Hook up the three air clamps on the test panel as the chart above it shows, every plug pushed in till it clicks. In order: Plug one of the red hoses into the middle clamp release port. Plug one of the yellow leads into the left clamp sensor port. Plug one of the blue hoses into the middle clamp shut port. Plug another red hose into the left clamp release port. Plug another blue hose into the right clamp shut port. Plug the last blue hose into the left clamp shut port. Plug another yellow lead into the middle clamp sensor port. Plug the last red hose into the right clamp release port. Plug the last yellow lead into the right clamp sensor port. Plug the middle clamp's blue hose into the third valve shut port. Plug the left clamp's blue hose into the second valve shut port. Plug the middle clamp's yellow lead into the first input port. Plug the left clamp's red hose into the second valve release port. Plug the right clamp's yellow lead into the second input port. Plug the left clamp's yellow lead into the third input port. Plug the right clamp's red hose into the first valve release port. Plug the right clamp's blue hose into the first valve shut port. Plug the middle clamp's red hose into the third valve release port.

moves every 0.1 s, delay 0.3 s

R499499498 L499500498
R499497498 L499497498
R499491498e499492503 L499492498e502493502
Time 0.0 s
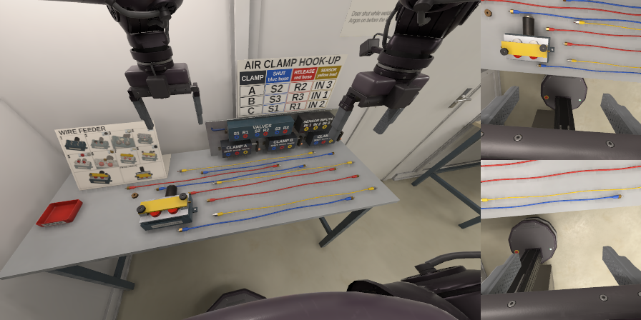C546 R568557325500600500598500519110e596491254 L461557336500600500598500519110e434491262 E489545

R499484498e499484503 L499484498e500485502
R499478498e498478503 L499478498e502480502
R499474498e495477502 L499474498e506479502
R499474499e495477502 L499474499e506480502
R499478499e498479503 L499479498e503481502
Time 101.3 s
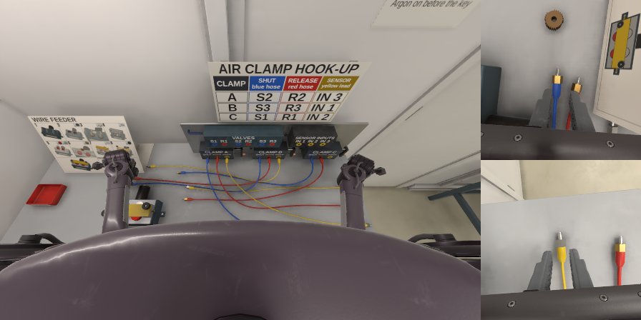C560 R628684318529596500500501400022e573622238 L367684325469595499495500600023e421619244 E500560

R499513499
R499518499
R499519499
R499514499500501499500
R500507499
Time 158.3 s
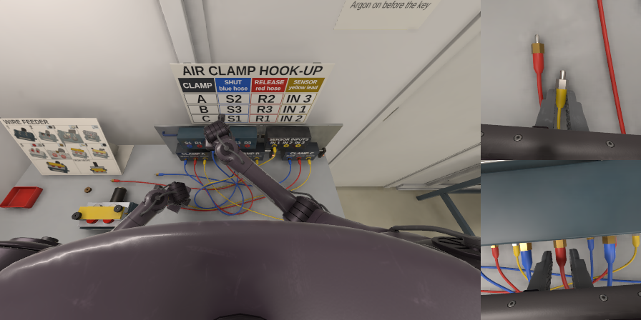C560 R482653348499595530600500500022e545615269 L429693301471595512538500592013e402609223 E500560

R503495498501500500500 L501494499
R505491497503500501500 L502488499500501500500e502501498
R508486495505500503500 L504478499500503500500
R512481493507500504500 L504468500500504501500
R520479492510500504500 L505460499500504501500
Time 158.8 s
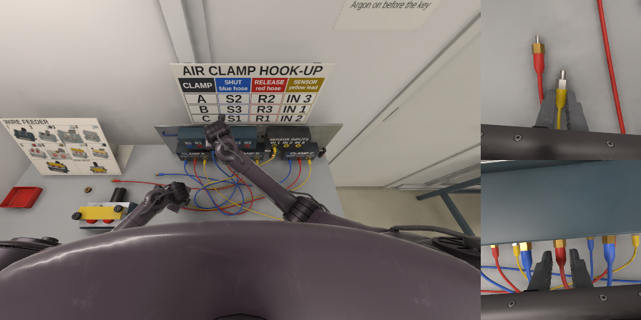C560 R482652348500595531600500500022e546615268 L429692301471595512538500592013e403609223 E500560

R527482490512499504500 L506455500501504501500
R533487489514498503500 L506452500500505501500
R538492488516497503500 L506453499500505501500
R542495487516497502500 L508456500500505501500
R544496487516497502500e562487475 L511460501500507502500e540510499
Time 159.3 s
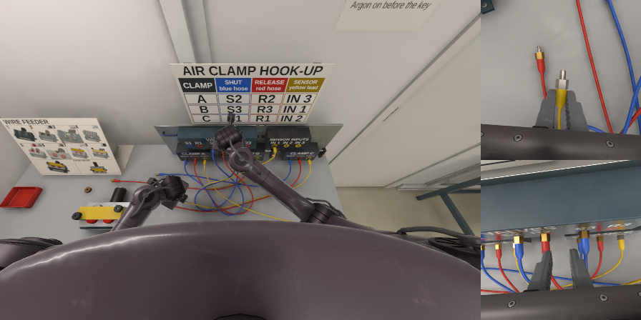C560 R490643344493589545600507502022e561618264 L431674301472595515545499589013e412612214 E500560

R545497487514497501500e560481473 L518467502501510502500
R546497487512497499500e554476472 L526475503501512501500
R547497486511497497500 L534484504501514501500
R548497485509497496500 L539492505501516501500
R549497486508497496500 L541495506501518501500
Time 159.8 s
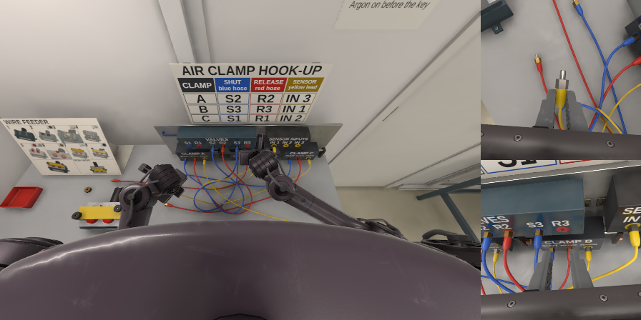C560 R513640338487572568599509510022e592613250 L436652302472594519556500583013e433618210 E500560

R549497486507497495500 L543497506501518500500e501506519
R549497486504497495500 L544499505501517500500e503506520
R548497486501496496500 L544500505501517500500e504505522
R548496486498496497500 L543500506501518500500e505505523
R547496486496496497500 L542500506502518500500e507505523
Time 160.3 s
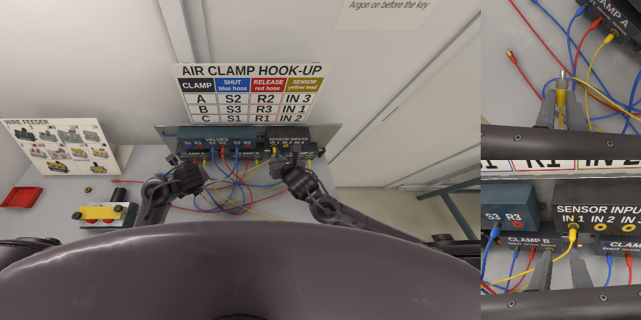C560 R540639331487560579599500517022e618592237 L457647305477593528579500561013e432620218 E500560

R542498487493496498500 L541500506502517500500e508504523
R536502488491496498500 L539500505501517500500
R526505492491497499500 L534499504501515500500
R517508494491499500500 L528499503501512499500
R508507496492500500500 L519500501501508499500
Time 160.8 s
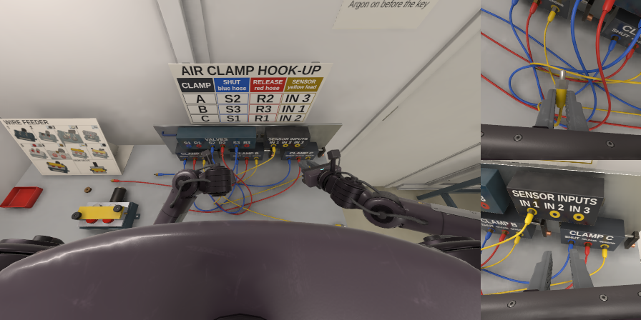C560 R565637323484565574597496525022e631547241 L481647309487592537595501532013e434623231 E500560

R502505497495500500500 L511499500501505500500
R500503498497500500500 L504499500
R499500499499500500500
L499499499500500499500
hold
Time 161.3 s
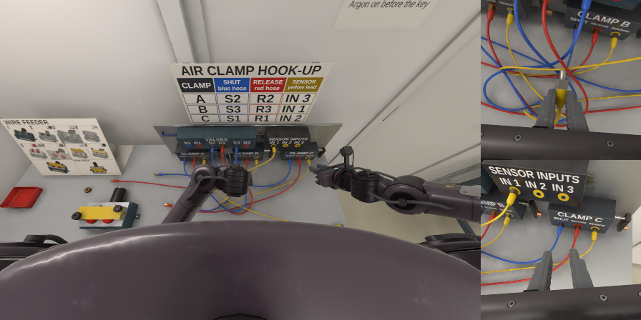C560 R573641321482575564596500528022e630535243 L495647311494591541599501513013e437623239 E500560

hold
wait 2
R498499499 L498500498
R496500499 L497500498
hold
hold
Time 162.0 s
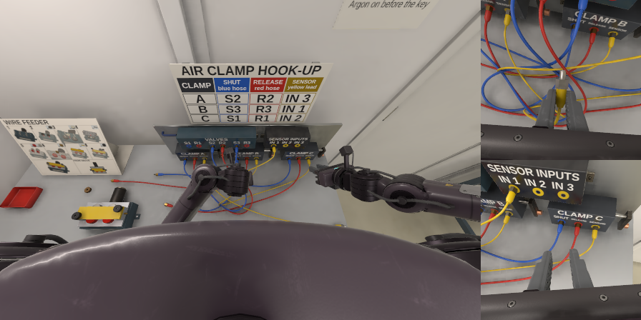C560 R573641321482576563596500528022e630535243 L495647311495591541599500513013e437623239 E500560

hold
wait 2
B500497500
B500488500
B501475501
B501464501
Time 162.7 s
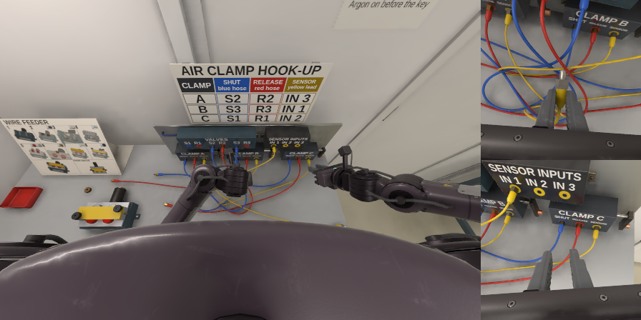C560 R573641321482576563596500528022e631536243 L495647311495591541599500513013e437623238 E500560

B501457501
B501455500
B501459500
B500468501
R493497498 B500480501
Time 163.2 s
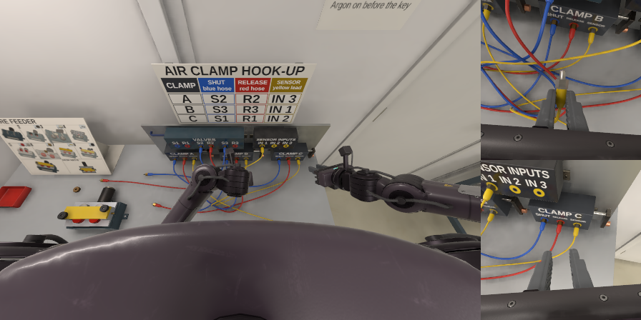C560 R573641321482576563596500528022e628536243 L495647311495591541599500512013e435623239 E500560

hold
hold
hold
hold
hold
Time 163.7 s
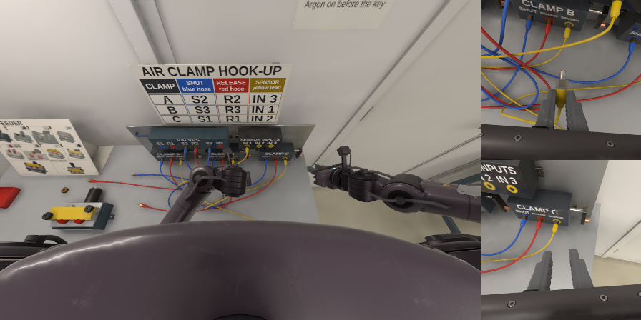C560 R571641321482576563596500528022e630537243 L493647311495591541599500513013e435623238 E500560

hold
hold
hold
hold
hold
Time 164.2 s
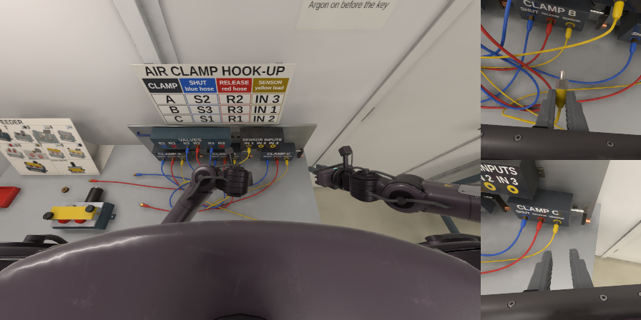C560 R573641321482576563596500528022e630536243 L495647311495591541599500513013e436623238 E500560

hold
hold
hold
Le492499505
Le482497509
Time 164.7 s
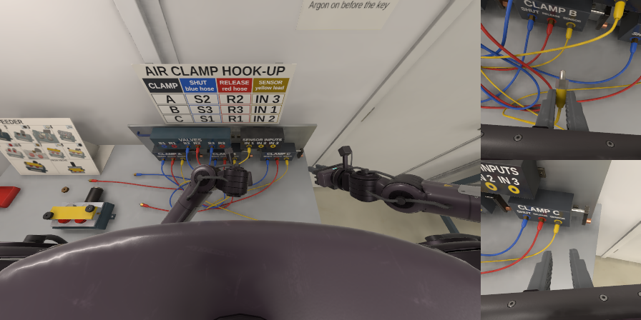C560 R573641321482576563596500528022e631536243 L495647311495591541599500513013e437623238 E500560

Le479496511
Le481496511
Le483496511
Le484495511
Le485495511
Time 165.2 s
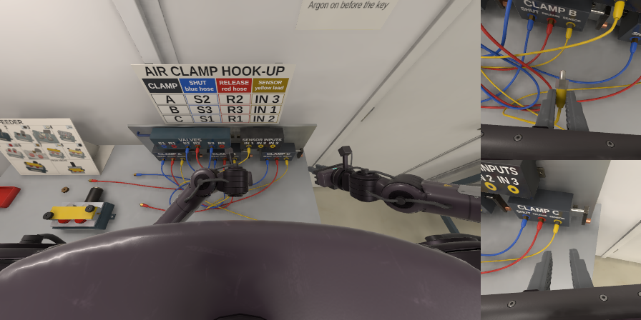C560 R573641321482576563596500528022e631536243 L495647311495591540599500513013e431622241 E500560

Le487494511
R499500498500501500500 L501498500
R500501496499503500500 L503496502
R501504493499506500500 L508493507
R501506490498510500500 L515489513499501500500
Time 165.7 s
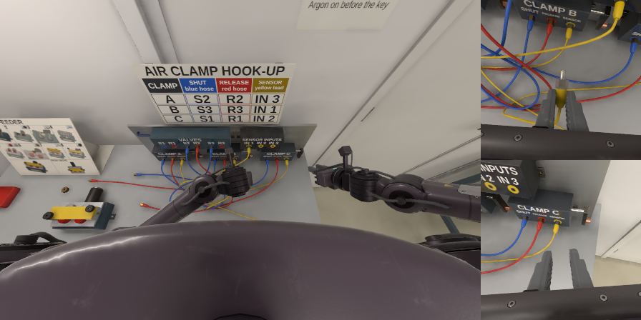C560 R573641321482576563596500527022e630536243 L495647311495591541599500513013e422619247 E500560

R501509486497514500500 L523488520497503500500
R502511483497517499500 L530489525497504499500
R502512482496518499500 L533493528496504499500
R502512482496518500500 L534498529496505499500
R501511482496519500500 L531505528496505499500
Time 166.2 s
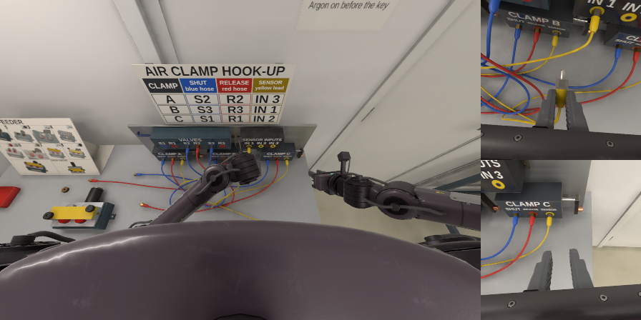C560 R574645316493578562600501509022e631540242 L504643318496593538600500510013e432621251 E500560

R501511481496519500500 L524510525497504499500
R501511481497518501500 L517514522498503499500
R501513481497518501500 L511515519
R502513481497518501500 L507515516500501500500
R502513481497518502500 L504514514
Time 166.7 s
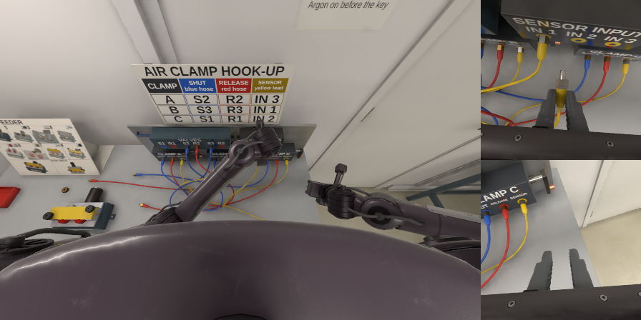C560 R575652306514583555597501474022e631554239 L520645334500595531600500502013e452618261 E500560

R502513482497519502500 L503510510
R502514482496519502500 L502506506
R502514481496518502500 L500503502
R502513480497518502500 L499500500
R502513481497519502500
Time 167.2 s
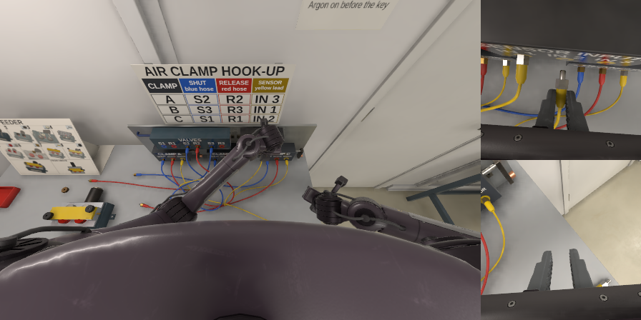C560 R576659297528586542582502442022e629567235 L524652342500595530600500500013e456615268 E500560

R502513481497519502500
R502513481498518503500
R502512483498518503500
R503512484498519503500
R502512483499518503500
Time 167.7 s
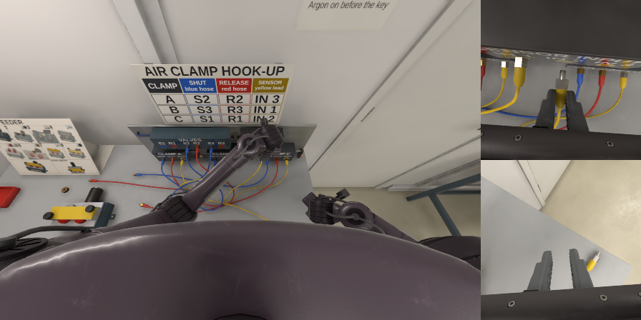C560 R578667287536590525556501417022e619585218 L524653343500595530600500500013e456615269 E500560

R502512484499518503500
R502512484499518504500
R502512485499518504500
R502513486500517503500
R501515488500514502500
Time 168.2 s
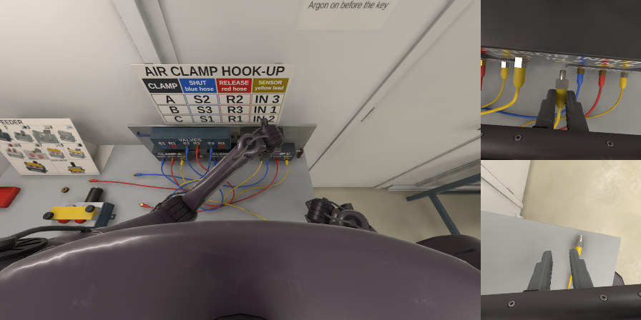C560 R580674279536593509524501403022e607593204 L524653343500595530600500500013e456615269 E500560

R501516492500511502500
R500513496500508502500
R499509498500504501500
R499506499
R499502499500500500500
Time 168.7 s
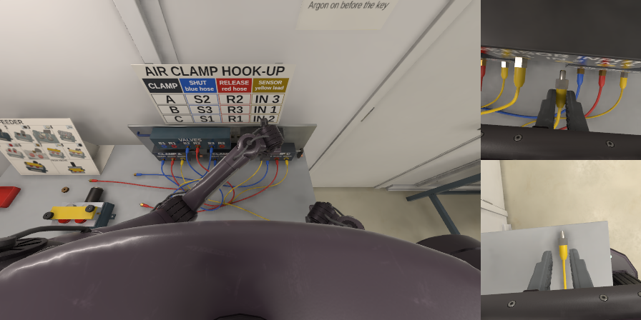C560 R581682273532595499497500400022e598597197 L524653343500595530600500500013e456615269 E500560

hold
hold
hold
hold
Le504498504
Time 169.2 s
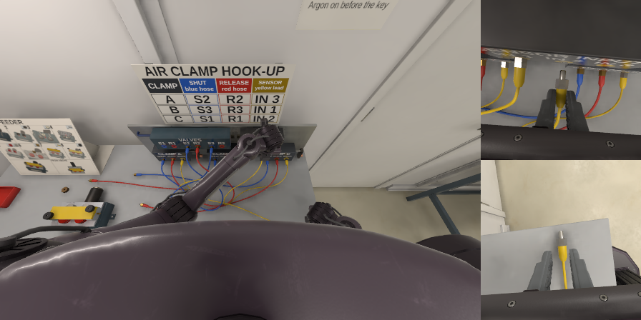C560 R582684273531595498495500400022e596598197 L524653343500595530600500500013e456615269 E500560

Re501502503
L499499499e506495507
Le507494509
Le506493509
Le506493509
Le506492511
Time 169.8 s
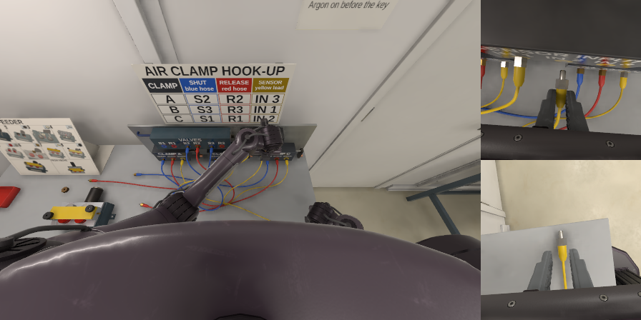C560 R581684273531595498495500400022e597599198 L524652343500595531600500500013e458613272 E500560

Le505491512
Le504490513
L499499501499500500500
L499499504498500500500
L499499505498500499500
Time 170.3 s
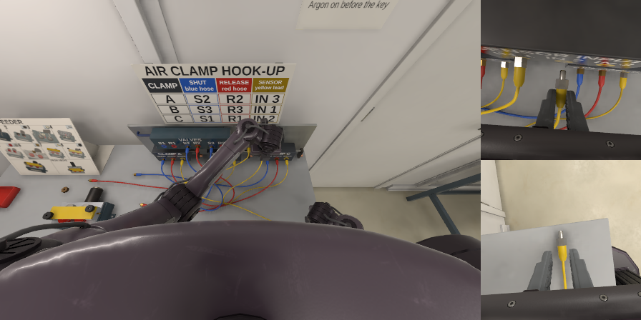C560 R581684273531595498495500400022e597599198 L524653343500595531600500500013e460610276 E500560

L499499506499500499500
L498499506
L498499505
L498499505
hold
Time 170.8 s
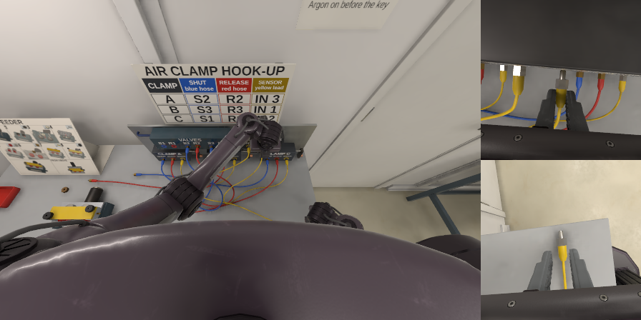C560 R581684273531595498495500400022e597599198 L524653346501596528600499500013e461607280 E500560

hold
hold
hold
L499499502
L499499504
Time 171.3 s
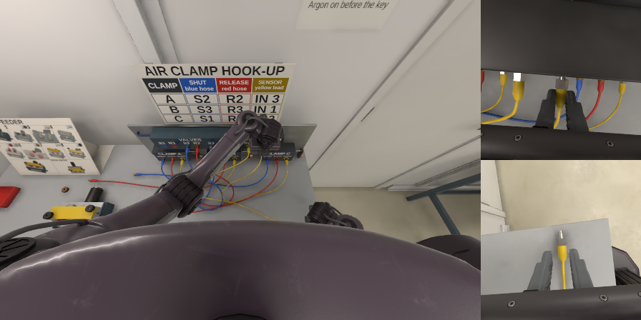C560 R581684273531595498495500400022e597599198 L524653347501596528600499500013e461606281 E500560

L499498506
L499498509
L499498510
L499498510
hold
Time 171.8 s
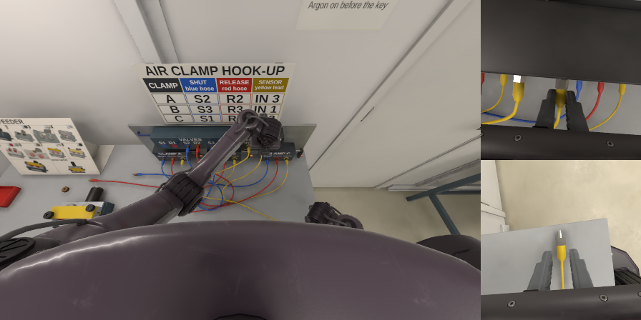C560 R582684273531595499495500400022e597599199 L525652349500596527600500500013e462605284 E500560

hold
L499498505
L499499502
L499499499
L499500497
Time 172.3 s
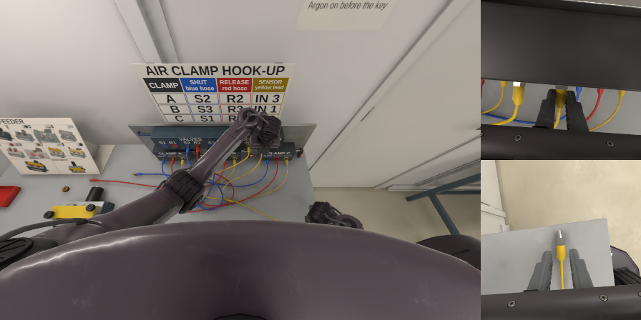C560 R582684274531595499495500400022e597599199 L525652350500596526600500500013e462604285 E500560

hold
hold
R499507497500501500500
R499514497500502500500 L499499499
R499518497
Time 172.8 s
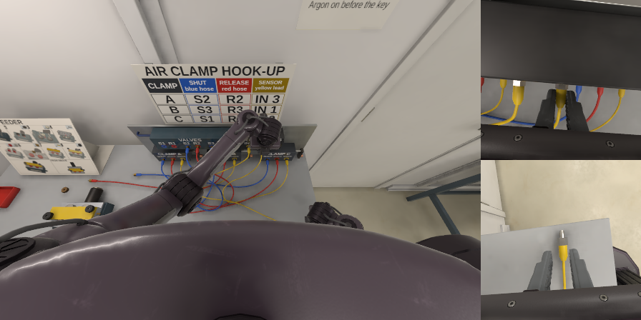C560 R582684273531595498495500400022e597599197 L524652348500596528600499500013e461606282 E500560

R499519497501501500500
R500514499
R499507499
R499502499500500500500
R499501498500500500477 L499499499500500500510
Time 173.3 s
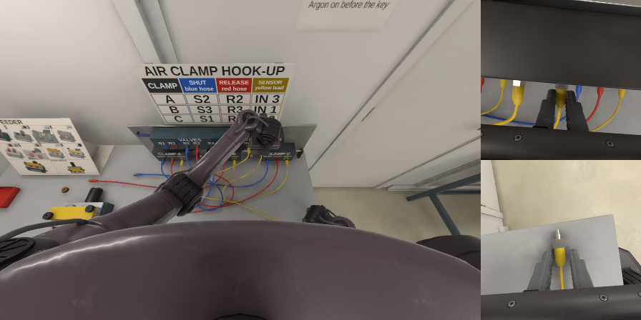C560 R582693272531595498493500400022e601599202 L524652348500596528600499500013e461606282 E500560

hold
hold
hold
hold
hold
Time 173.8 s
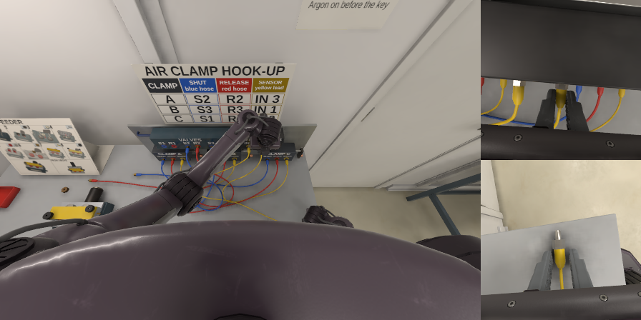C560 R582694272531595498493500400015e602599203 L524653348500596528600500500013e461605282 E500560

hold
hold
R500497500 L498495498501500499500
R499491500500499500500 L497491497502500499500
R499483500500497500500 L491486493504498498500
R497476500500495500500 L483483489505496497500
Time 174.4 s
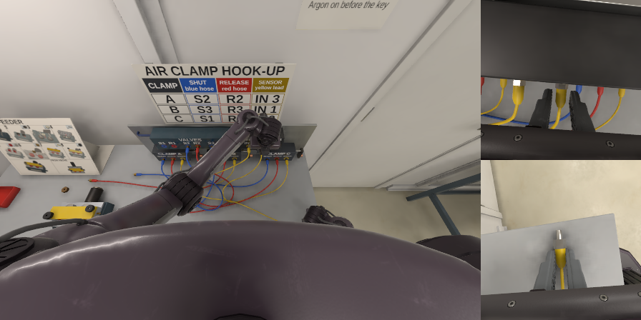C560 R582693272531595498492500400012e601599203 L524652348501596529600499500023e461606282 E500560

R495470502500492499500 L471483486505493497500e489523467
R493466507500489499500 L460484483505490497500e483525460
R490465512500486500500 L453486481505488498500
R487467515500484500500 L450488481505488498500
R487467517500483499500e474516496 L450489482504488498500
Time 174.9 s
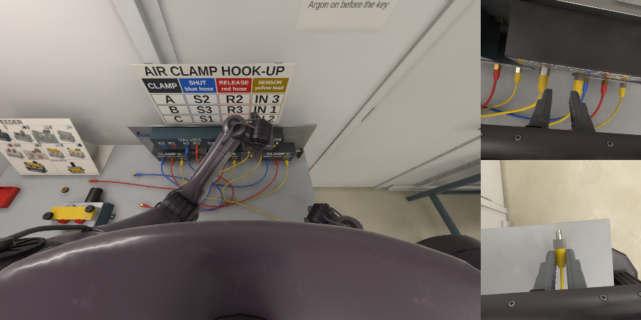C560 R580682273531595501503500400012e599597198 L515645344502593536600494508023e458613271 E500560

R487467518500482500500e466519496 L450490482503487498500
R486467518500482500500e460519498 L449492481503487499500
R486467518500482500500 L448493480503487499500
R485470518500482499500 L447496480501487500500
R483474520500482499500 L447499480500487501500e492501469
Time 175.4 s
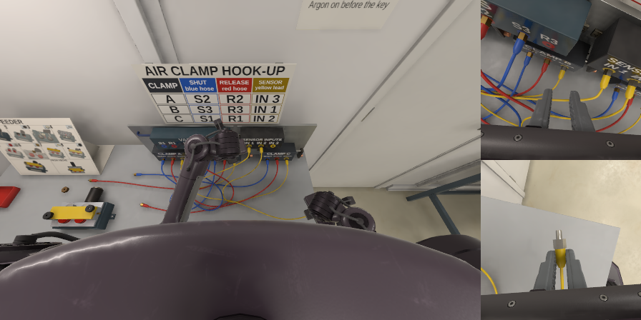C560 R574663282529595511534500406012e587603194 L488638334497590543595488530023e450622250 E500560

R483481525500482500500 L448500480500487501500e493500470
R482489528500482500500 L448500481500487501500e494498470
R480495529500482500500 L448500481500488501500e495497472
R479498529500482500500 L448501480500488501500e497496473
R478499530500482501500 L449502479500487501500e499495476
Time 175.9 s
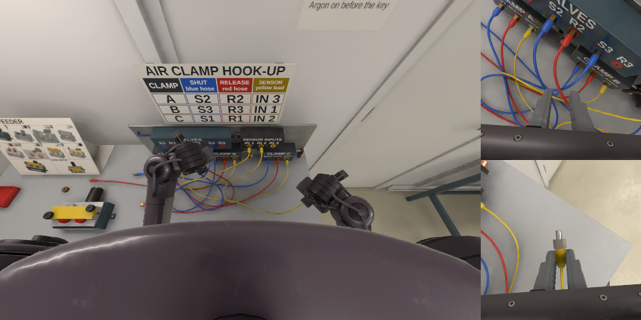C560 R566650295524595520564500423012e567613200 L460637323487589543585488552023e444623231 E500560

R479499530500482500500 L450505480500487501500e500494479
R479499530501482500500 L453513482499487500500e495495482
R480500530501482500500 L456521483497487499500e487495485
R479500530500482501500 L459529484496488499500e478494487
R480499530500482500500 L461534485496488499500e469493489
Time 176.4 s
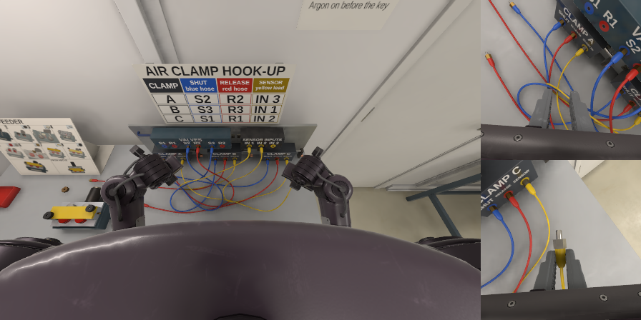C560 R554649312516595526586499450012e561620216 L432639313477589538570488570023e444621217 E500560

R480499530500482500500 L461537485496488499500e465492490
R481500529500483500500 L463537485496487498500e465490492
R485501528500485500500 L464537485495487498500e468490494
R489503526501488500500 L464537485495488499500e471489497
R494506521501492501500 L467537485496489499500e474490499
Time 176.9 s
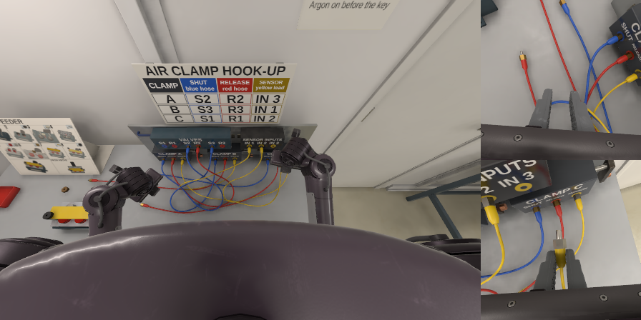C560 R542649331505595530599500485012e553623235 L408659304471593523549493587023e428616208 E500560

R498506517500495501500 L470535487496490499500e478492502
R500505511500497500500 L478531490497492499500e482494504
R501503506 L485525493499494499500e485495504
R502501502 L493517495499496500500e490496503
L498509497e493497502
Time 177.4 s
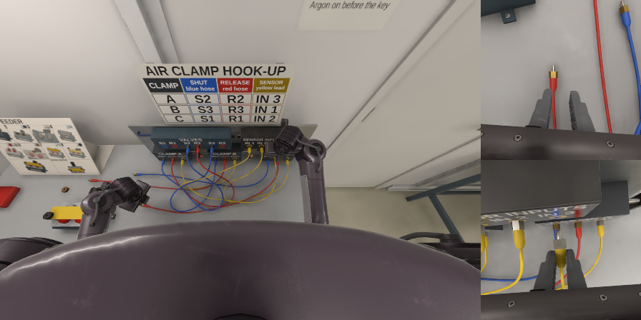C560 R539652342500595530600500500012e553623245 L391678298470595510532500595023e417612208 E500560

L501504499
hold
L502499499
hold
hold
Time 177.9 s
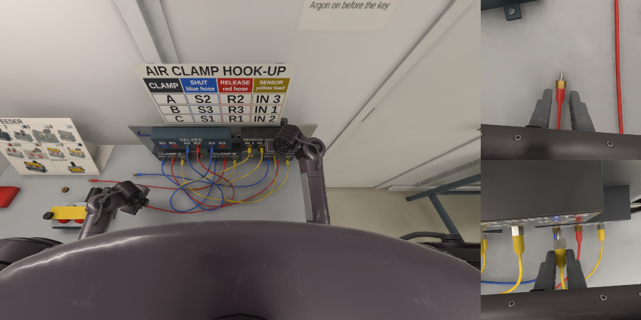C560 R539653343500595530600500500012e555623247 L388685297470595508527501596023e412610209 E500560

hold
R502500499 L502499499
R503500499 L503498500
L503498500
R502499499 L502499499
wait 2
R500499502499500501500
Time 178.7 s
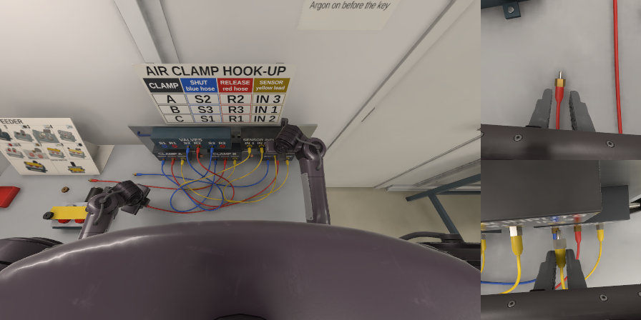C560 R539653343500595530600500500012e555623247 L389685297470595508527501596023e412610209 E500560

R499499505498500501500
R500499508
R501499509
R501499508
R501498509
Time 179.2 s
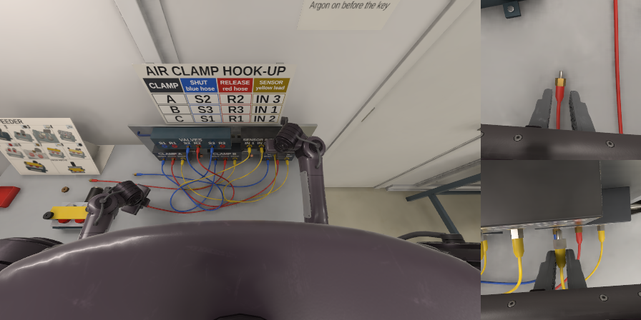C560 R539653344499596529600501500012e553622249 L389685297470595508527501596023e412610209 E500560

R501498510
R501498511
R501498510
hold
R501498504
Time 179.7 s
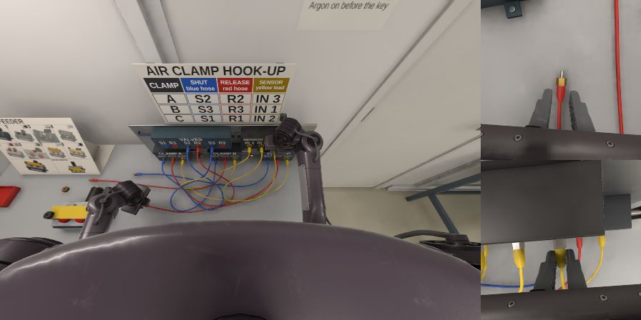C560 R539653349500596527600500500012e554621255 L389685298470595508527500596023e412610210 E500560

R501499501
R501499499
R501499497
R501499496
hold
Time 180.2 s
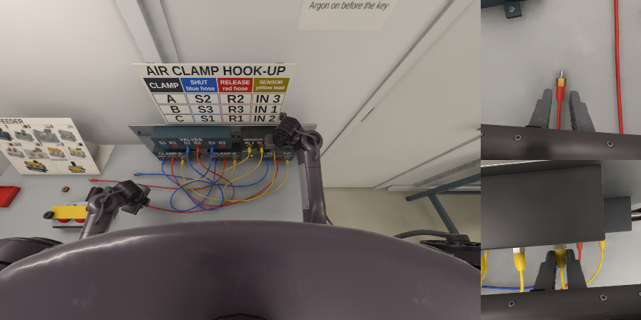C560 R539653349500596527600500500012e553621254 L389685297470595508527501596023e412610210 E500560

hold
R501499498 L500505497501499500500
L500512497
R501499499 L500516497
L500517498501499500500
